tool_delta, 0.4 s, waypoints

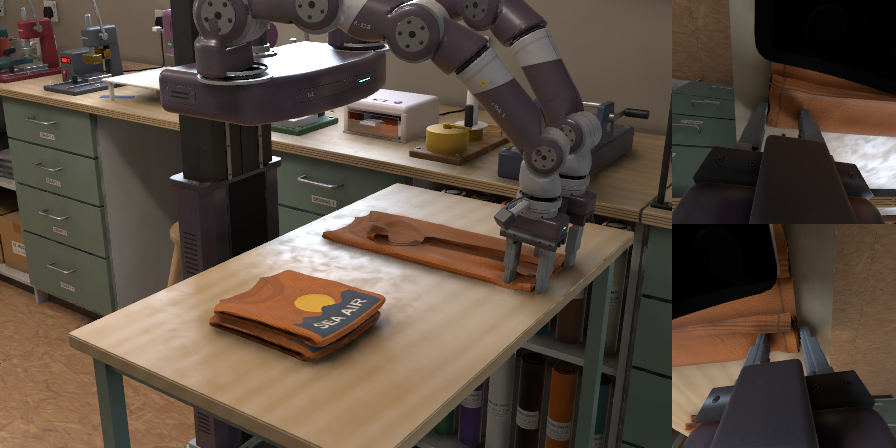R 310 564 1241, -6 100 5, 80 8 -59, 45. L 384 561 1346, -6 100 5, -80 -8 60, 46. Base. Camera 578, 0 35 94, 100 1 0

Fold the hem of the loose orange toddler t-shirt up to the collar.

R500496503501500500491 L500505503500500500492 B500500500
